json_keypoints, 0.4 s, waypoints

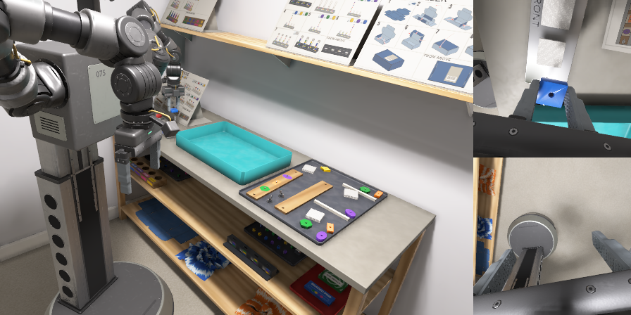R 419 -258 350, 1 0 -100, 13 -99 0, 110. L -114 671 147, 0 0 -100, 57 82 0, 36. Base. Camera 847 -779 733, -33 83 -44, 91 41 9
{"right": {"points": [418.6, -258.1, 470.3, 410.8, -193.7, 350.2, 427.9, -322.6, 350.4]}, "left": {"points": [-114.4, 671.3, 266.6, -98.2, 694.1, 146.6, -130.3, 648.2, 146.7]}, "base": [0.0, 0.0, 0.000]}

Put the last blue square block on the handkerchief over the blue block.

{"right": {"points": [420.1, -259.4, 468.8, 412.0, -194.9, 348.8, 429.1, -323.8, 348.8]}, "left": {"points": [-111.7, 671.1, 267.9, -97.7, 691.6, 147.9, -126.3, 650.6, 147.9]}, "base": [-42.3, -1.1, 0.050]}
